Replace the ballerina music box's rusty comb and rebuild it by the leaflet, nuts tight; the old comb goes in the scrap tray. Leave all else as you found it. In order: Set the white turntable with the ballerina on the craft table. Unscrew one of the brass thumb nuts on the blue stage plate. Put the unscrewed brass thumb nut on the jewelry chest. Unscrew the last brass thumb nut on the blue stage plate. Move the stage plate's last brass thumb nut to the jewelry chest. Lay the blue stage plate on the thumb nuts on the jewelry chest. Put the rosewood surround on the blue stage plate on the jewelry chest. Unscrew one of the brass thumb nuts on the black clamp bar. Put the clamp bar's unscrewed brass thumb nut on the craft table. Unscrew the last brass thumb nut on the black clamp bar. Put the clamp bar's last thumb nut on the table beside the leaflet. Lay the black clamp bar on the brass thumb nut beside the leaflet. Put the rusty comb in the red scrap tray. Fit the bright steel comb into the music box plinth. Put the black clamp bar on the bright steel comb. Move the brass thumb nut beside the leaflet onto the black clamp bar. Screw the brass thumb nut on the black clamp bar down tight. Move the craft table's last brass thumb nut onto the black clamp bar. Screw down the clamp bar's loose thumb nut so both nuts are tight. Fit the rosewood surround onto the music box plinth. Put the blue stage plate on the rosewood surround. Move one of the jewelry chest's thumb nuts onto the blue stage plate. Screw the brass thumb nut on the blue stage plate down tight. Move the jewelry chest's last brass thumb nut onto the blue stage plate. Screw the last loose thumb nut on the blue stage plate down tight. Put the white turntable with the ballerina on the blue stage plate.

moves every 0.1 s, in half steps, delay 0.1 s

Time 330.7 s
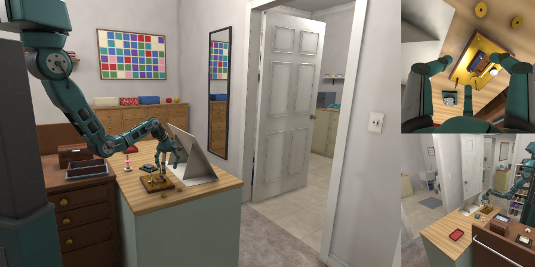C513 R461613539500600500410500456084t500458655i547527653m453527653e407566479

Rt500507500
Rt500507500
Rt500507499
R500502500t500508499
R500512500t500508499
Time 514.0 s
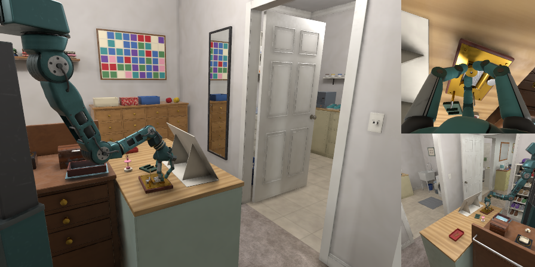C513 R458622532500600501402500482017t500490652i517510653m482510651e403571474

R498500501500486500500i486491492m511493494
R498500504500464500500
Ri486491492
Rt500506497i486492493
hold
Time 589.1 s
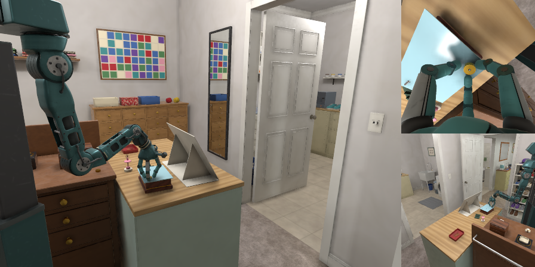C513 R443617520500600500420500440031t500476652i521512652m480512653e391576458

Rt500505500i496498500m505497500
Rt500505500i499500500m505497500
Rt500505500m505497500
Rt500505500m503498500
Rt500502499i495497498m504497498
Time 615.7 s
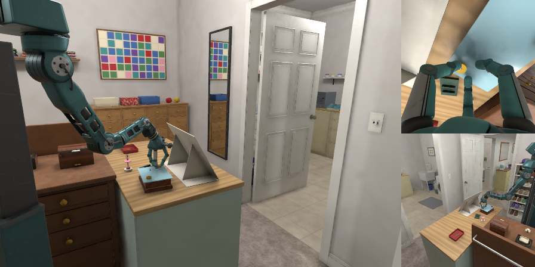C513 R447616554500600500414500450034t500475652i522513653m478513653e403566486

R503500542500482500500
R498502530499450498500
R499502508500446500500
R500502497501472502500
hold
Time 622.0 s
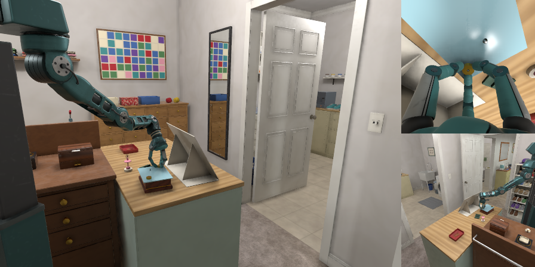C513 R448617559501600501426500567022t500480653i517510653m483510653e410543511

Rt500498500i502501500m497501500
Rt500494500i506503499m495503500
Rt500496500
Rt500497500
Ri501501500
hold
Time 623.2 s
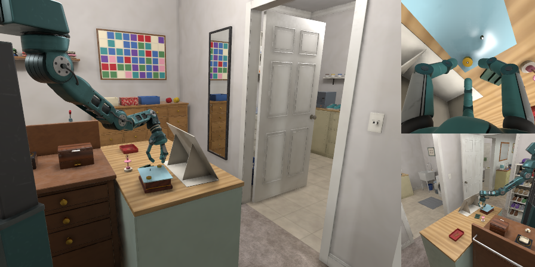C513 R447607560501600501423500564052t500465652i529517652m471517653e409546509

R443480525500450500500
R440498528499446498500
R439500529500444500500
R439500529500444500500
R439500526500446500500
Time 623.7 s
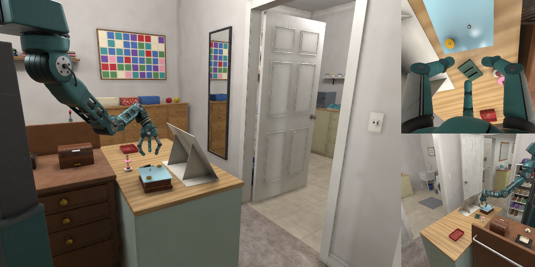C513 R433600566500600500403500525061t500461652i533519652m467519653e399552507

R440500525500446500500
R440500528501446502500
R440500528501446502500
R440500528500446500500
R440500528500446500500
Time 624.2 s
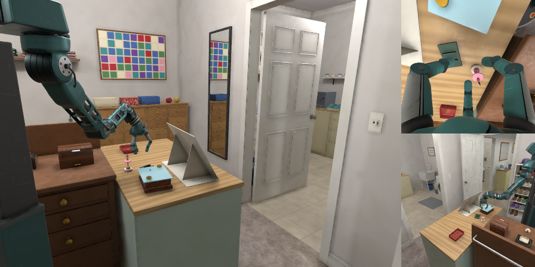C513 R416600574500600500403500474061t500461652i534519652m467519653e391555505

R442500527500448500500
R448500524501452502500
R454500522501458502500
R461500519501466502500
R469502515501472502500
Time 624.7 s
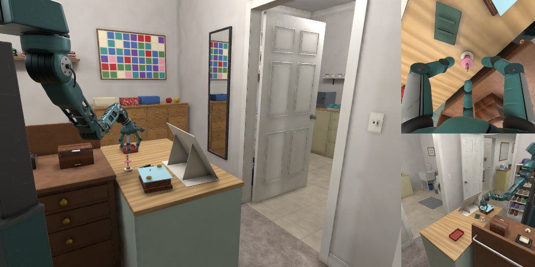C513 R402600580500600500425500433061t500461652i534519652m467519653e386556504

R479510509500482500500
R490518503500490500500
R496514501
R500506500
hold
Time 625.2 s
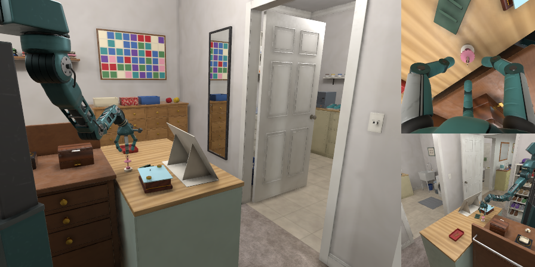C513 R396603583500600500437500422061t500461652i534519652m467519653e384556504

hold
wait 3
R500514500
R500532500
R500550500
R500560500
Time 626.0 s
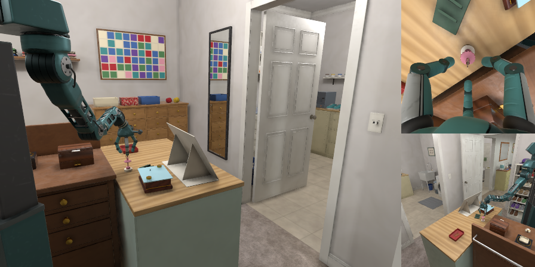C513 R396606583500600500437500423061t500461652i534519652m467519653e385557504

R502564499
R502562499
R500556500
R500550500
R501542502
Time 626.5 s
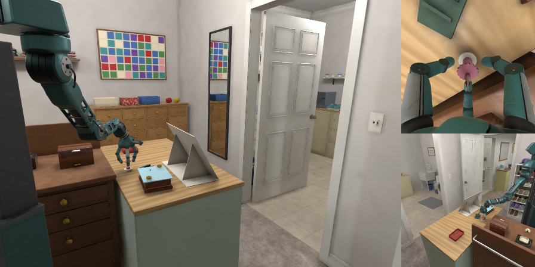C513 R397623583500600499437500423061t500461652i534519652m467519653e385556504

R501534502
R500526500
R499520498
R500510500
hold
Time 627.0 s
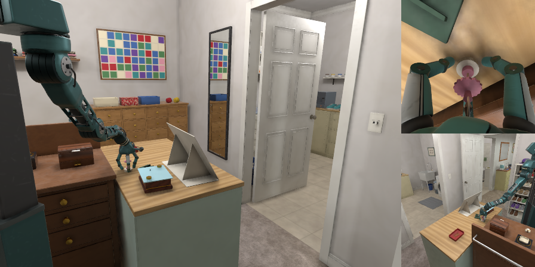C513 R397632583500600500437500423061t500461652i534519652m467519653e385554506

hold
hold
Rt500505500i496498500m505497500
hold
Rt500505500i496498500
Rt500505500i496498500m505497500
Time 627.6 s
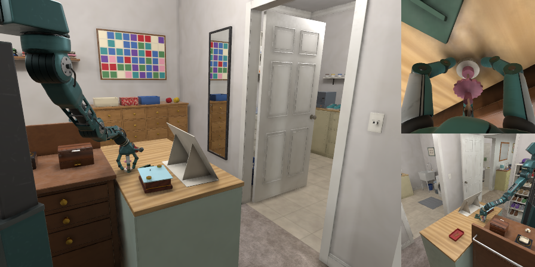C513 R397632583500600500437500423054t500465652i531518652m470517653e385554506

Rt500505500i496498500m504497500
Rt500505500i496498500m505497500
Rt500499500i496498500m501500500
Rt500502500i498499500m503498499
Rt500507498i493496498m508495497
Rt500512496i489494495m514492494
Rt500512495i487492494m515491493
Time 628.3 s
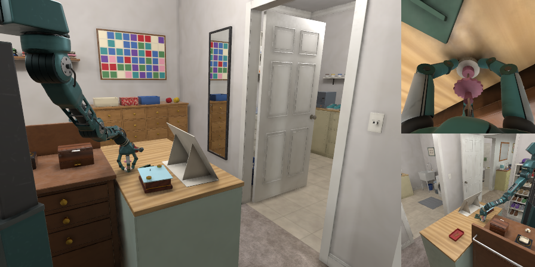C513 R397632583500600500437500423044t500470653i526515653m474515653e385554506

Rm514492494
Rt500511496
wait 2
R500496500
R500492500
R500488500
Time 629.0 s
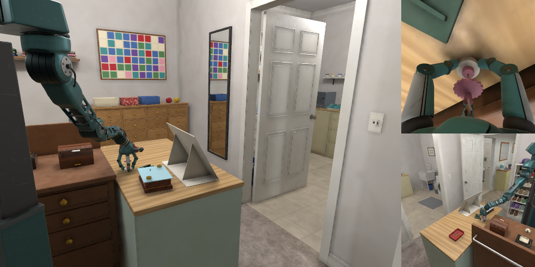C513 R397631583500600500437500423042t500470652i526515652m475514652e385554506

R500484500
R500470500
R500454500
R500436500
R500422500
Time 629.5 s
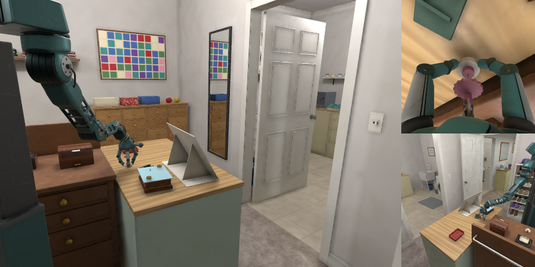C513 R397623583500600500437500423042t500470652i526515652m475514652e385556504

R500414500
R503414497
R514422489498508501500
R527436476498518501500
R539462466498526501500
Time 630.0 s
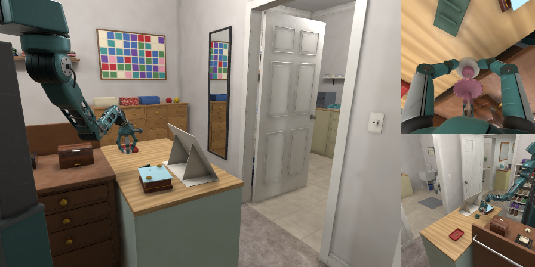C513 R399601581500600500433500425042t500470652i526515652m475514652e385557503

R545486461498528501500
R547498459499530498500
R547502459499530498500
R547504459499530498500i488492495m513491495
R547502459500532500500i488492495m513491495
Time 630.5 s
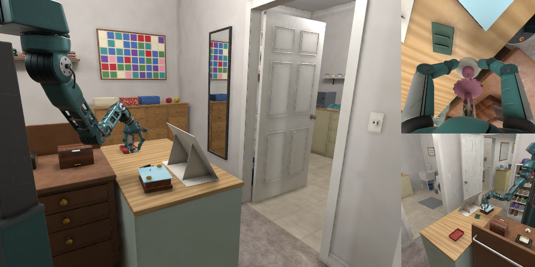C513 R411598571500600500416500446042t500470652i526515652m475514652e389560499

R549502458500532500500i488492495m513491495
R549502458497530500500i488492495m513491494
R547504459497530500500i488492495m513491494
R547502459500530500500i488492495m513491494
R545502461500530500500i488492495m513491494
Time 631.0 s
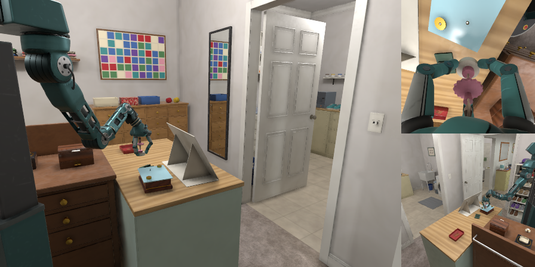C513 R424599560500600500404500472042t500470652i526515652m475514652e393563494

R544504462499528498500i488492495m513491495
R539502466499526498500i488492495m513491495
R535502470500522500500i488492495m513491495
R530502473500518500500i488492495m513490494
R524502478497516500500i488492495m513490494
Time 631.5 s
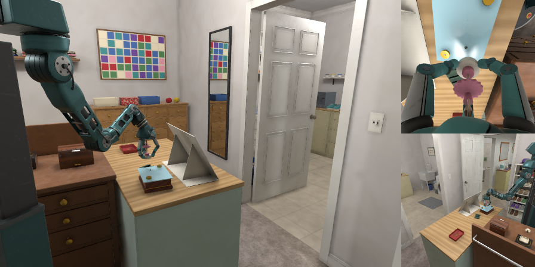C513 R434600550500600501400500496042t500470652i526515652m475514652e397565490

R519500485497512500500i488492495m513490494
R514500489500508500500i488492495m513490494
Ri488492495m513490494
R500500497500502500500i488492495m513490494
Ri488492495m512490494
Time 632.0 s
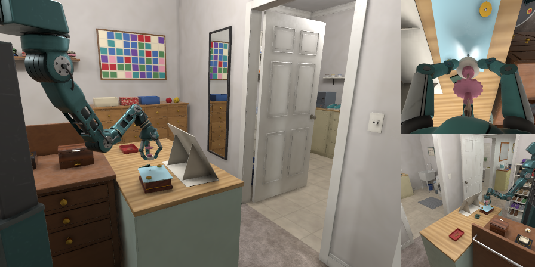C513 R438600547500600500400500504042t500470652i526515652m475514652e399565489

Ri488492495m512490494
Ri488492495m512490495
Ri488492495m512490495
Ri488491495m512490495
Ri488491495m512490494
Ri488491495m512490494
Ri488491495m512490494
R500502500i488491495m512490495
R500518500i488491495m512490495
R500536500i488491495m512490495
R500542500i488491495m512490495
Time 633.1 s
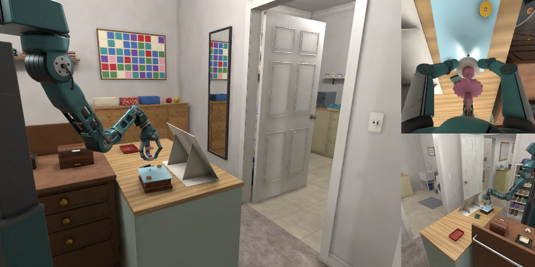C513 R438601547500600500400500505042t500470652i526515652m475514652e399565489

R501538502i488491495m512490495
R500530500502500499500i488491495m512490495
R500522500i489491495m512490495
R500516500i489491495m512489494
R500514500i489491495m512489494
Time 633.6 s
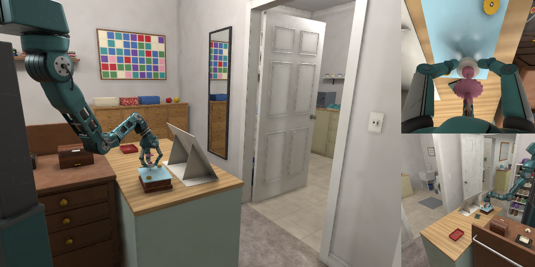C513 R438611547500600500400500505042t500470652i526515652m475515652e398566487

R500512500i488491495m512489495
R500508500i488491495m512489495
R500508500i489491495m512489495
R499508498i489491495m512489494
R500506500i489491495m512489494
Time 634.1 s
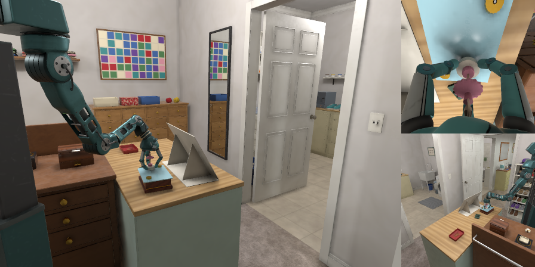C513 R438614547500600500400500505042t500470652i526515652m475514652e398567487

R500506500i489491495m512489494
R500508500i489491495m512489495
R500508500i489491495m512489495
R500504500i489491495m512489495
Ri489491495m512489494
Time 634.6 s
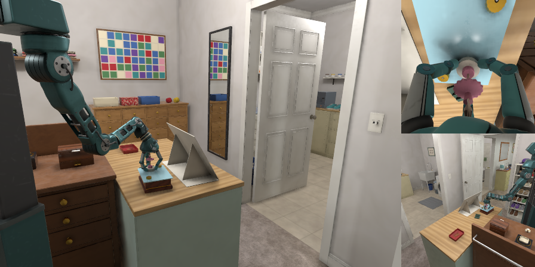C513 R438616547500600500400500505042t500470652i526515652m475514652e398567486

R500500500i489491495m512489494
Ri489491495m512489494
Ri489491495m512489495
Ri489491495m512489495
Rt500509497i491493496m509492496
Rt500503499i497498499m503497499
Rt500499500i501500500m499500500
Rt500499500i501501500
Rt500498500i501501500m499501500
Rt500498500i502501500m498501500
Rt500494500i505503500m494504500
Rt500494500i505503500m494504500
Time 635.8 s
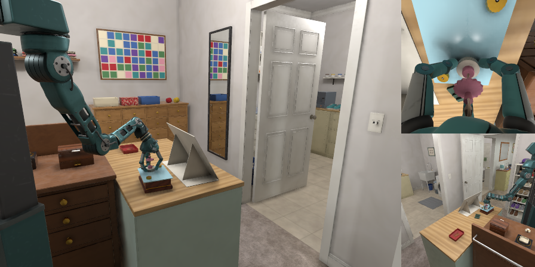C513 R438616547500600500400500505047t500467652i528516652m473516653e398567486

hold
hold
R500498500
R500486500
R500470500
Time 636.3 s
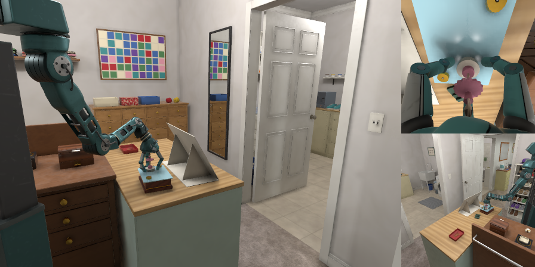C513 R438616547500600500400500505060t500462652i533519652m467519653e398567486

R500450500
R500434500i501500500
R500420500
R500412500
R500408500
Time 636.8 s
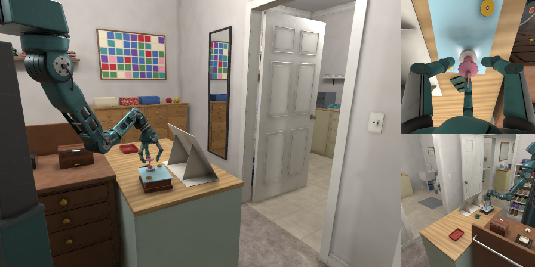C513 R438602547500600501400500505060t500462652i533519652m467519653e399565489

R500410500
R500420500498498501500
R500432500499496498500
R500446500500492497500
R498460501502488496500
